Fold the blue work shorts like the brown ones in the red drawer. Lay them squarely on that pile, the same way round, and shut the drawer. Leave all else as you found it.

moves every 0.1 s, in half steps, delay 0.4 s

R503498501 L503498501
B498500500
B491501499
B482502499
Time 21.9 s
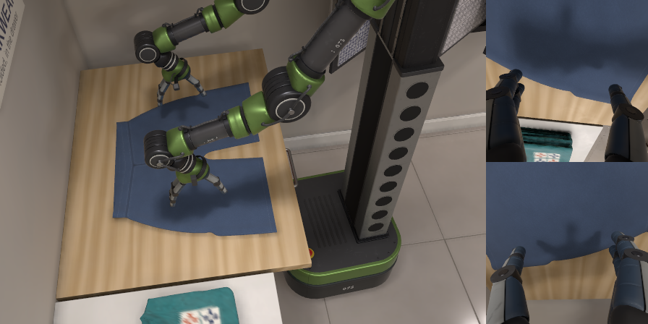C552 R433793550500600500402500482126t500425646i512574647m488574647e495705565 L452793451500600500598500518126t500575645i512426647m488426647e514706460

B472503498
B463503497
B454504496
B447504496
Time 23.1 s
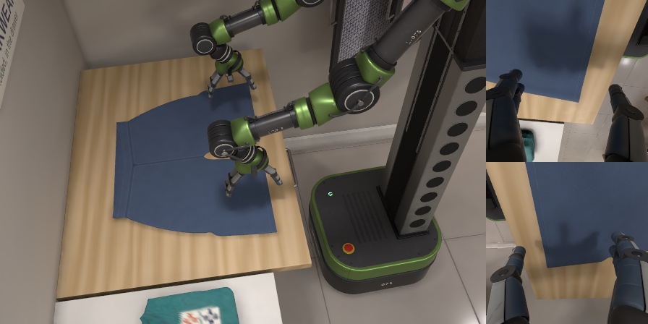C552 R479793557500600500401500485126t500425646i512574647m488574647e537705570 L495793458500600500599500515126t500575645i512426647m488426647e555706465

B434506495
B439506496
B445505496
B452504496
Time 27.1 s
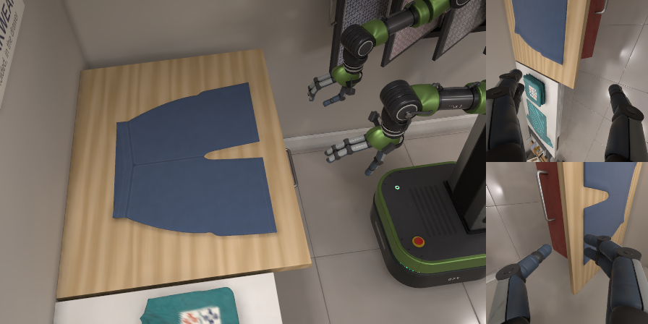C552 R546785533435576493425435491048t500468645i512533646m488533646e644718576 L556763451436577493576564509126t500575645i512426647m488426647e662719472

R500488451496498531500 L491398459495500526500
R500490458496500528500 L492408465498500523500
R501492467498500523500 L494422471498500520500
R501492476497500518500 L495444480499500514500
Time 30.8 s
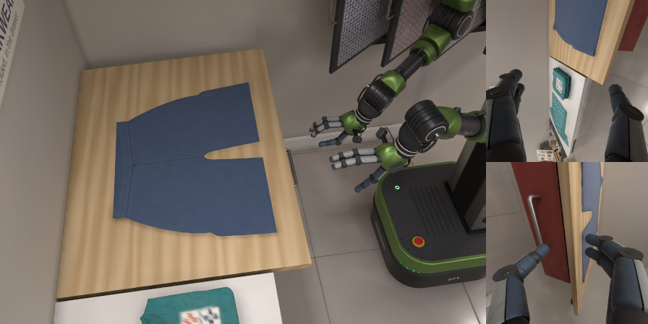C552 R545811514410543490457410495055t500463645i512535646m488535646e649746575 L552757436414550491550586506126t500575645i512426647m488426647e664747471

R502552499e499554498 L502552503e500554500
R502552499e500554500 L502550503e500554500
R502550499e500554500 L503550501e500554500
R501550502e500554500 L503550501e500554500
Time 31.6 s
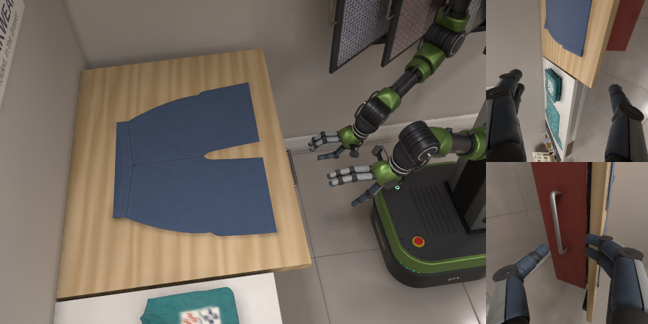C552 R545828514410543490457410495055t500463645i512535646m488535646e649764575 L552773436414550491550586506126t500575645i512426647m488426647e664765471

hold
hold
R496504500t500502500i500498500m500498500
R486506499t500505500i500495500m500495500
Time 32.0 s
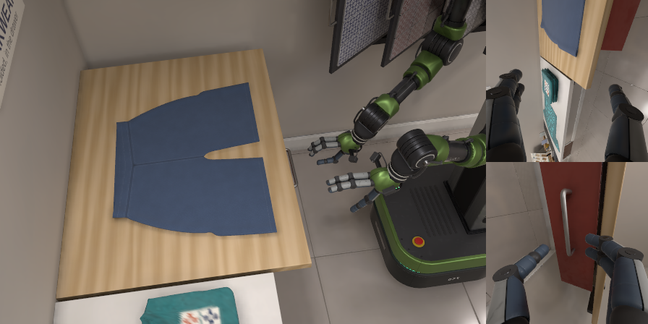C552 R545835514410543490457410495055t500463645i512535646m488535646e650773575 L552780436414550491550586506126t500575645i512426647m488426647e663773471

R471514499
R460518496t500505500i500495500m500495500
R453522496499500503500i500498500m500498500
R450524495t500510498i500493499m500493499
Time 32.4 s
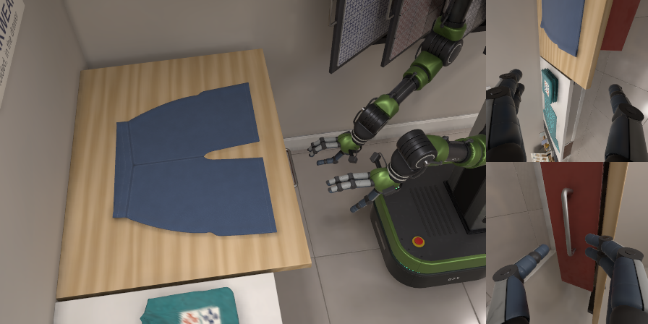C552 R545835514410543490457410495054t500464645i512535646m488535646e650773575 L552780436414550491550586506126t500575645i512426647m488426647e663774471

R450524495t500503500i500498500m500498500
R449524496t500499500i500500501m500500501
R449524496t500496501i500502501m500502501
R450522495i500501500
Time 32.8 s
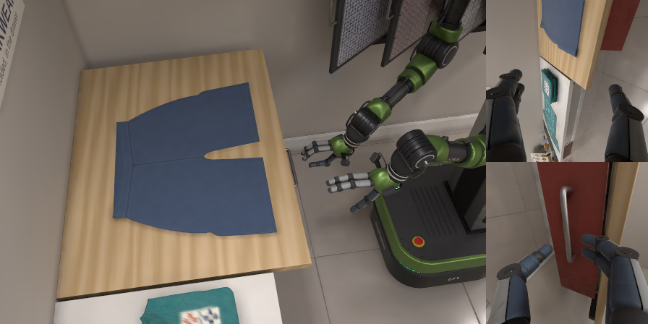C552 R539838513410543490458410495044t500469645i512530646m488530646e645772572 L552781436414550491550586506126t500575645i512426647m488426647e663774471

R458518497
R470512497
R486508499
hold
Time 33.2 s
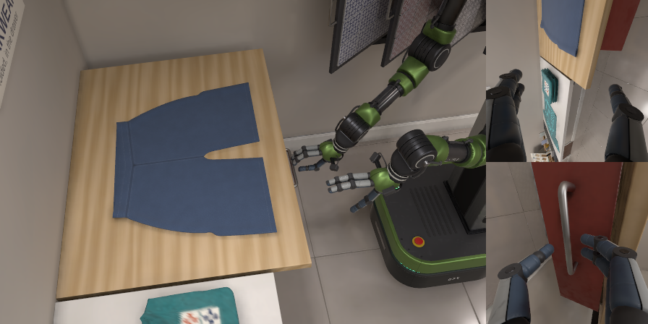C552 R529843512410542490459409495041t500471645i512529647m488529647e637770566 L552781436414550491550586506126t500575645i512426647m488426647e663774471

R498500501
hold
hold
hold
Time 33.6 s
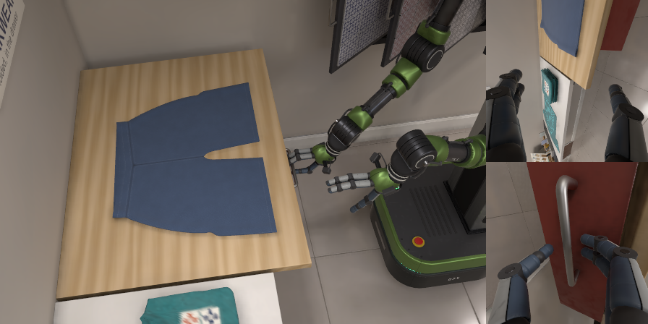C552 R524845512410542490458409495042t500470645i512529646m488529647e630767563 L552781436414550491550586506126t500575645i512426647m488426647e663774471

Rt500505500i500495500m500494500
hold
Rm500494500
Rt500505500i500495500m500494500
Rt500505500i500495500m500494500
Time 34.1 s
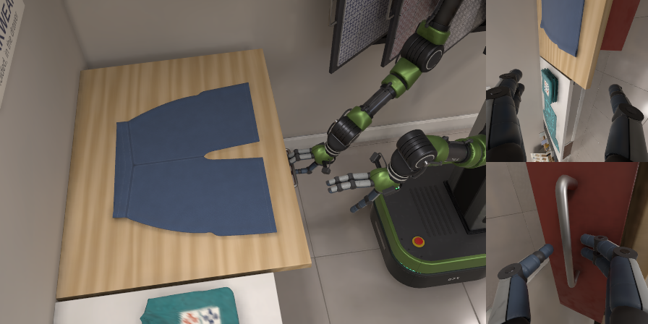C552 R524845512410542490458409495042t500470645i512529646m488529647e629767562 L552781436414550491550586506126t500575645i512426647m488426647e663774471

Rm500494499
Rt500505500i500495500m500494499
Rt500504500i500495500m500494500
Rt500504500
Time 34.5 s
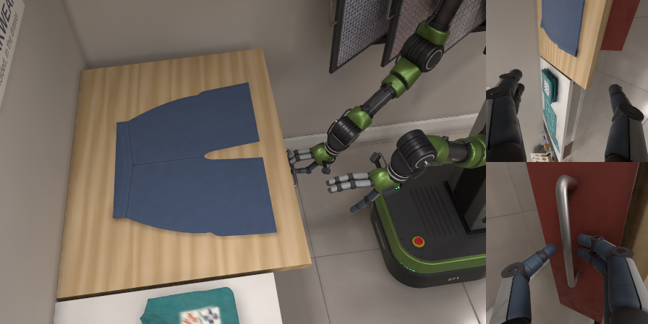C552 R524845512410542490458409495032t500475645i512524646m488523647e629767562 L552781436414550491550586506126t500575645i512426647m488426647e663774471

Rt500505500i500495500m500496500
Ri500495500m500495500
Rt500504500i500495500m500495500
Rt500505500i500495500m500495500
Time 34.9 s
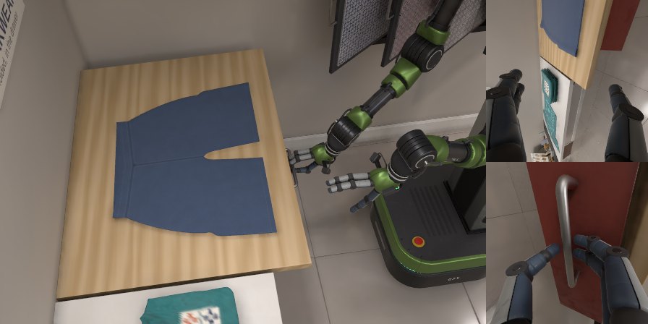C552 R524845512410542490458409495020t500481645i512519646m488516646e629767562 L552781436414550491550586506126t500575645i512426647m488426647e663774471

Ri500495500m500494500
Rt500505500i500495500m500499499
Rt500505500i500495500m500500499
Rt500501500i500499500m500498499
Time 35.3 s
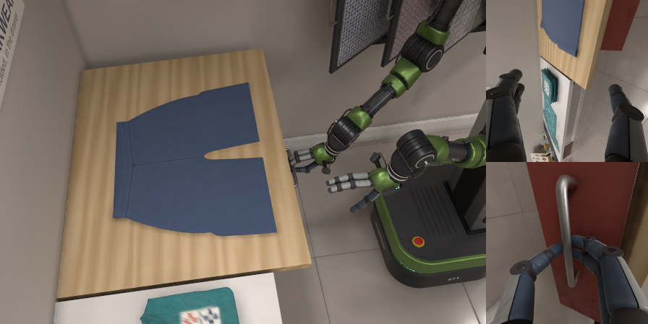C552 R524845512410542490458409495008t500486645i512512647m488510647e629767562 L552781436414550491550586506126t500575645i512426647m488426647e663774471

Rt500508496i500493497m500490497
Rt500516491i500486493m500482493
Rt500522486i500481489m500478489
Ri500483491m500481490
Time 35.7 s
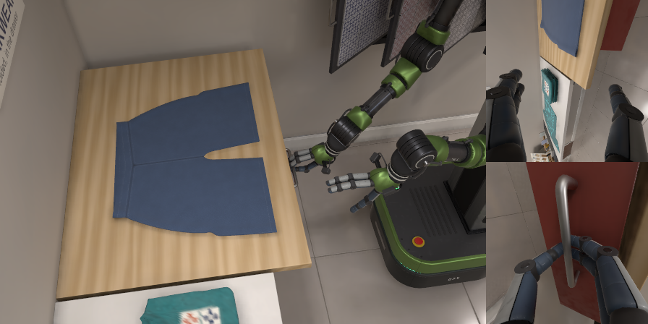C552 R524845512410542490458409495000t500491646i512508647m488509647e629767562 L552781436414550491550586506126t500575645i512426647m488426647e663774471

Rm500484491
Rt500518490m500485492
hold
hold
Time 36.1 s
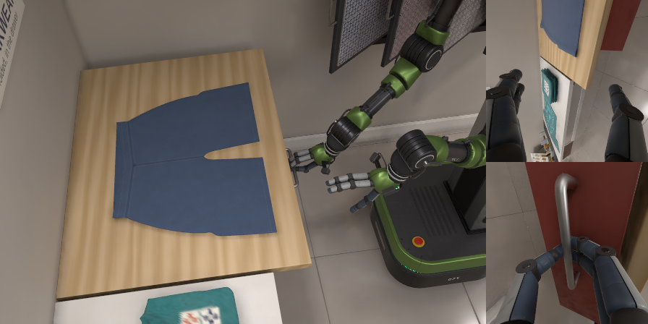C552 R524846512410542490458409495000t500495643i512502644m488502645e629766562 L552781436414550491550586506126t500575645i512426647m488426647e663774471

R507492500
R513492502
R523494502
R533494503
R547494504
R558494507
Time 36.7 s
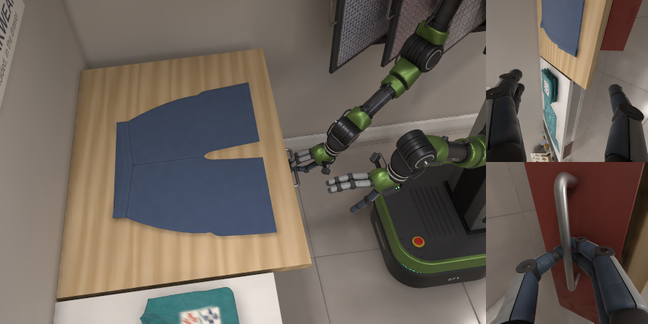C552 R524846512410542490458409495000t500496643i512501644m488501645e629766562 L552781436414550491550586506126t500575645i512426647m488426647e663774471

R568494507
R575494508
R578494508
R580494507
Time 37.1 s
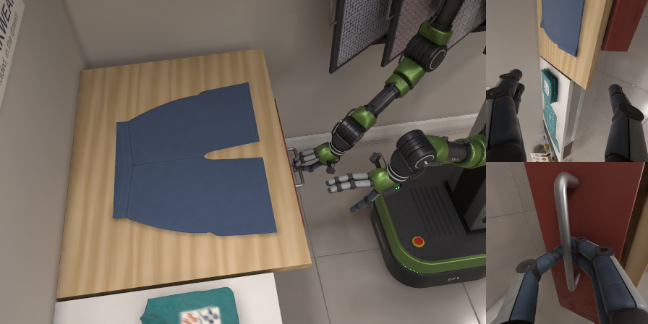C552 R529846512410542490458409495000t500496643i512501644m488501645e633768564 L552781436414550491550586506126t500575645i512426647m488426647e663774471

R578494508
R580494507
R580494507
R581494509
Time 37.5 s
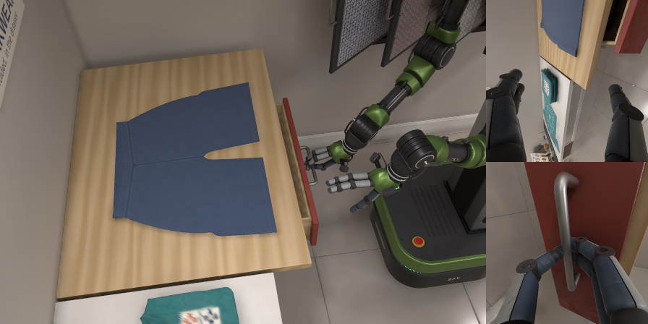C552 R541846514410542490458409495000t500496643i512501644m488501645e642772570 L552781436414550491550586506126t500575645i512426647m488426647e663774471

R580494507
R578496508
R578496508
R578496508
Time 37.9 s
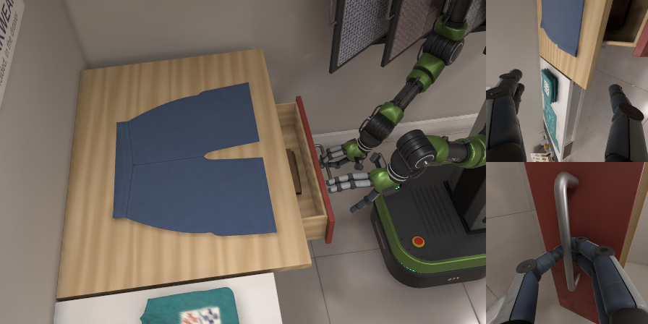C552 R553846515410542490458409495000t500496643i512501644m488501645e651774576 L552781436414550491550586506126t500575645i512426647m488426647e663774471

R580496507
R580496507
R580496507
R580496507
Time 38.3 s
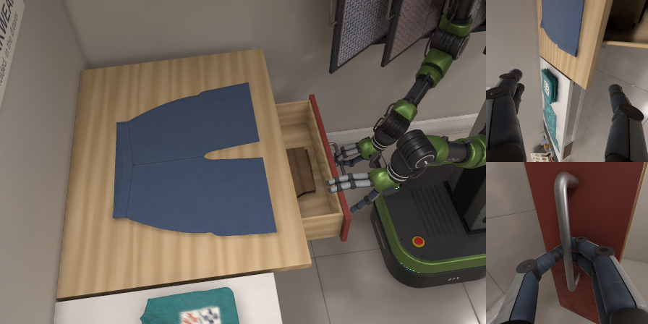C552 R565846517410542490458409495000t500496643i512501644m488501645e658774583 L552781436414550491550586506126t500575645i512426647m488426647e663774471

R580496507
R578496508
R575496508
R570496506
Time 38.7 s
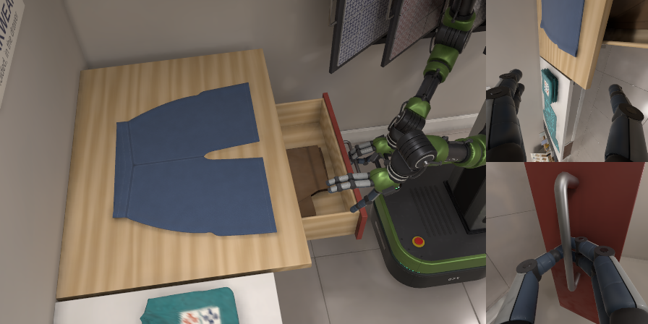C552 R578846518410542490458409495000t500496643i512501644m488501645e663774590 L552781436414550491550586506126t500575645i512426647m488426647e663774471

R560496506
R550496505
R536496506
R527498509
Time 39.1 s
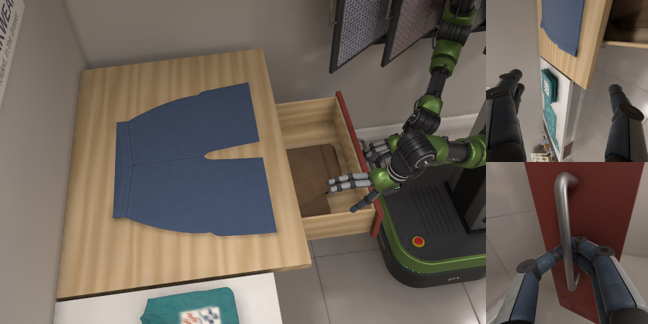C552 R590846519410542490458409495000t500496643i512501644m488501645e665773596 L552781436414550491550586506126t500575645i512426647m488426647e663774471

R500498507 B500500500
R495500508t500519489 B500500500
hold
hold
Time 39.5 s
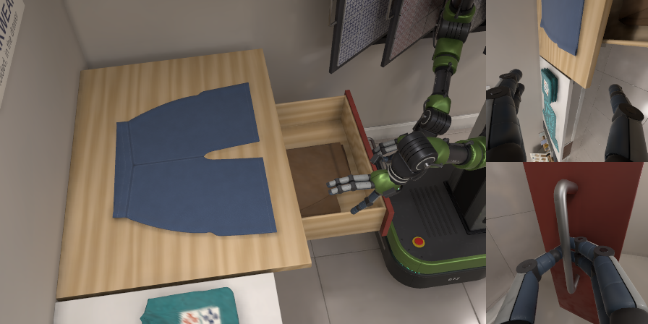C552 R597846519410542490459409495000t500496643i512501644m488500644e665773600 L552781435414550491550586506126t500575645i512426647m488426647e663774471

R503500505
R501498502500500500500
R499498503t500512492i500494496m500492495
R497498502t500493499i500511501m500511500
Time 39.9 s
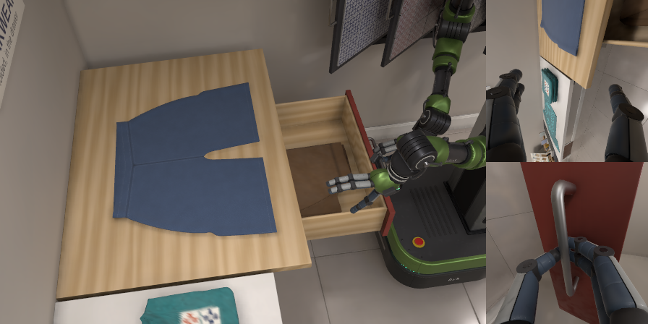C552 R596846519410542490459409496000t500496643i512500644m488500644e665773600 L552780435414550491550586506126t500575645i512426647m488426647e663774470

R497498502t500480502i500524503m500526502
Rt500474503i500529503
Rt500477503m500524502
Ri500516501
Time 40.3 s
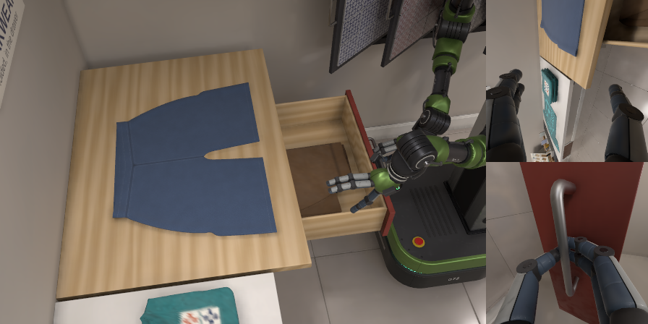C552 R596846519410542490459409496000t500496642i512501644m488500645e665773599 L552781436414550491550586506126t500575645i512426647m488426647e663774471

Ri500512501m500513501
Rt500499500i500510501
Rm500508501
Ri500507501m500507501
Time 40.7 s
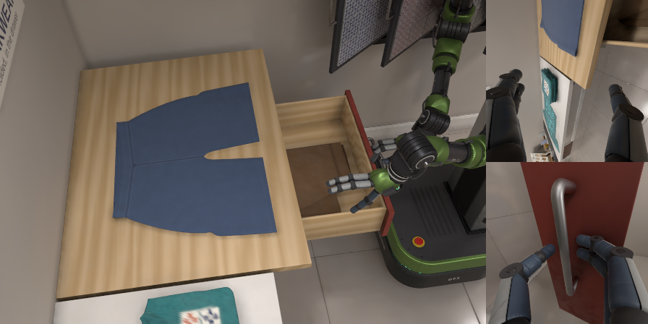C552 R596846519410542490459409495032t500473645i512522645m488522646e665773599 L552781436414550491550586506126t500575645i512426647m488426647e663774471

hold
Ri500505501 Lt500497500i500503500m500503500
R500496500501500497500 Lt500488500i500512500m500512500
R503496501500498493500i500504501m500504501 L501498502500498500500t500488500i500512500m500512500
R506494501501496490500 L503498501503494501500t500489500i500511500m500511500
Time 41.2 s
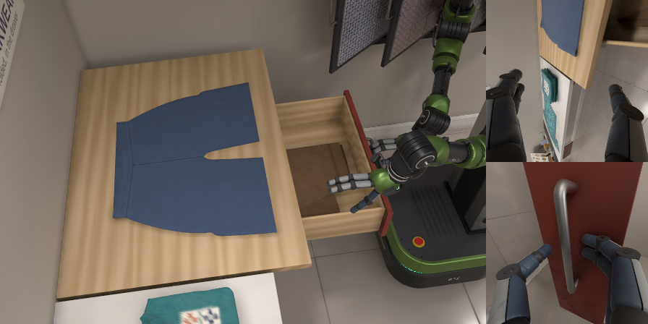C552 R596846519410542490459409495046t500468645i512531646m488531646e665773599 L552781436414550491550586506126t500575645i512426647m488426647e663774471

R508494502500496488500i500503501m500503501 L502496499504490502500t500489500i500511500m500511500
R515494505502496487500i500502501m500502501 L504494502507488503500t500489500i500511500m500511500
R522492510503498489500i500501501 L503492505507484503500t500489500i500511500m500511500
R529490513503498489500i500499500m500501500 L503494505507480503500t500489500i500511500m500511500
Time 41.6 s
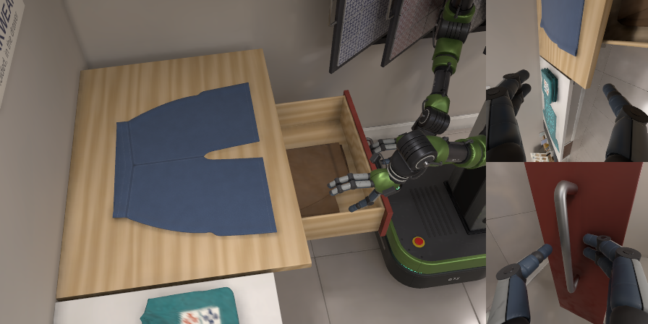C552 R596846519410543490457410495047t500468645i512533646m488532646e665773599 L552781436414550491550586506112t500565646i512436647m488436647e663774470

R536490516503496489500i500496499m500497499 L502494503508478505500t500489500i500511500m500511500
R502498508498500501500m500496499 L505492511498500501500t500489500i500511500m500511500 B500500500
L506492513t500489500i500512500m500512500 B500500500
R502500508498500501500 Lt500489500i500511500m500511500
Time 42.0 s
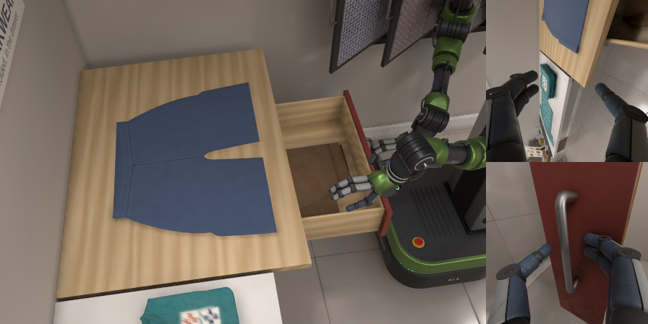C552 R598844517414549488451413493049t500468645i512535647m488534647e665773600 L552781434414550486548587513084t500551646i512450647m488450647e664774471

Lt500497499i500503499m500503499 B500500500
R503504512 Lt500496499i500503499m500503499 B500500500
R504498507498500501500 Lt500496499i500503499m500503499
hold
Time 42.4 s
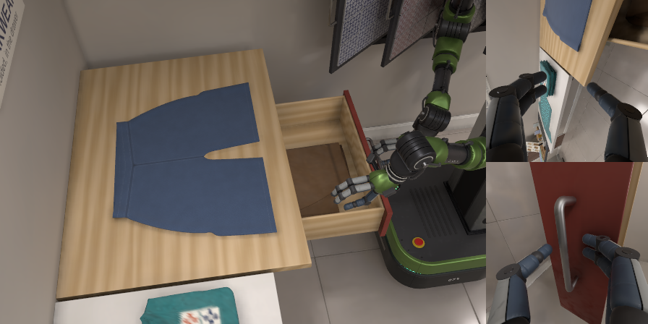C552 R598843516414550488450413494046t500468645i512531646m488531646e665773600 L552781434415550484547587515058t500538646i512463647m488463647e664774471

R504500510 Li500503500m500503500
R503498505 Lt500498500i500502500m500502500
R500502500 Lt500498500i500502500m500502500
R499504494 Lt500498500i500502500m500502500
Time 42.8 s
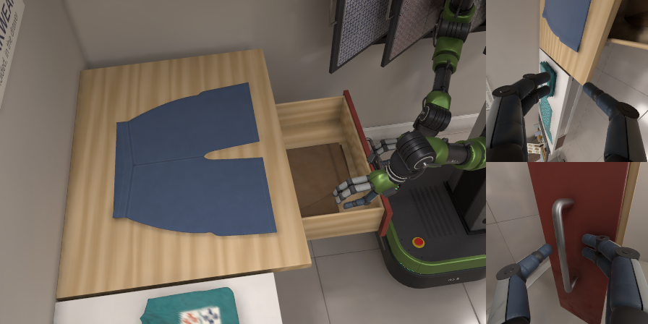C552 R598843515414550487451413495046t500468645i512531646m488531646e665773601 L552781434415550485548587514049t500533645i512467646m488467646e664774471

R495508489 Lt500498500i500502500m500502500
R496506486
hold
R499500494
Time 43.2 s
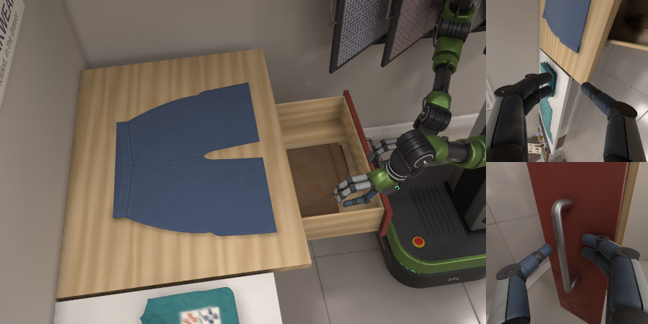C552 R598843515414549487451413495046t500468645i512531646m488531646e665773600 L552781435414549485548587514042t500530645i512470646m488470646e664774471

hold
Lt500503501i500498501m500498501 B500500500
hold
R500500504 B499501500
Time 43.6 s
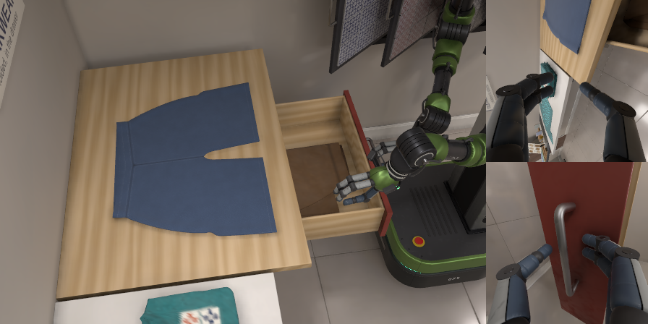C552 R598844513414549487451413495046t500468645i512531646m488531646e664774597 L552781436414549485548587514039t500528645i512472646m488472646e664774471

R499500506 Li500499500m500499500 B499502500
R497500507 B498503500
R494498509 B497504500
R491498512 B496506500
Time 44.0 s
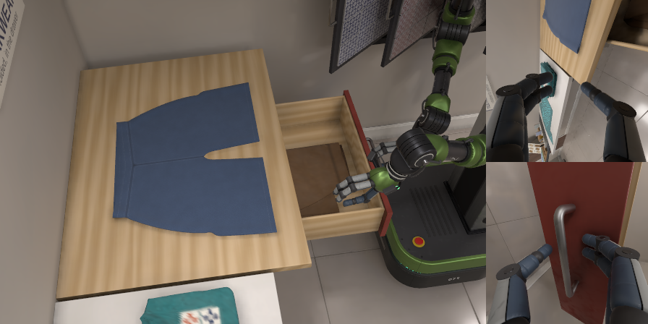C552 R597844513414549487451413495046t500468645i512531646m488531646e664774597 L552780435414549485548587514043t500531646i512470647m488470647e664774471

R491498515 B496507499
R491498515 B496508499
R488500519 B495508500
R486500520 B494509500
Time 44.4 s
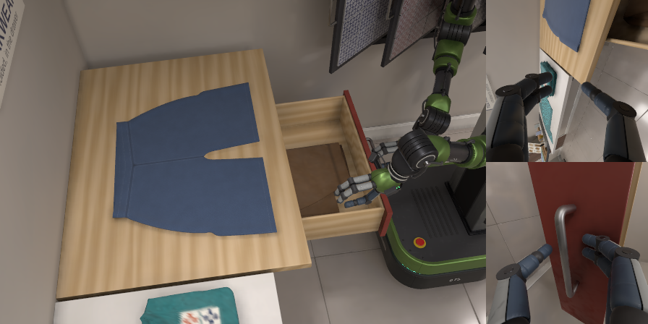C552 R598844513414549487451413495046t500468645i512531646m488531646e665774596 L553781434414549485548587514044t500531646i512470647m488470647e665774470

R484500524 B494510500
R482498525 B494511499
R481498526 B493512499
R481498526 B492512499
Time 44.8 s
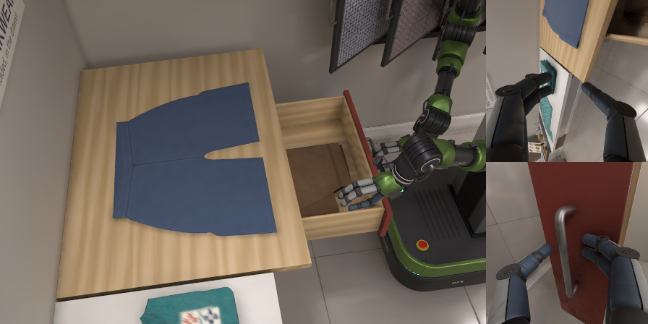C552 R598844513414549487451413495046t500468645i512531646m488531646e669773594 L555781431414549485548587514044t500531646i512470647m488470647e667774467

R480498529 B492513500
R478498530 B492513500
R478498532 B492514499
R478500532 B491514499
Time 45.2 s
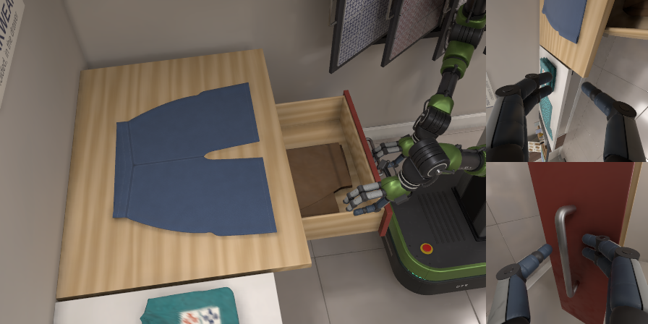C552 R598844513414550487451413495046t500468645i512531646m488531646e674773592 L558781427414549485548587514044t500531646i512470647m488470647e670774463

R476500534 B491515499
R476500534 B491515500
R476498534 B491516499
R476498534 B491515499
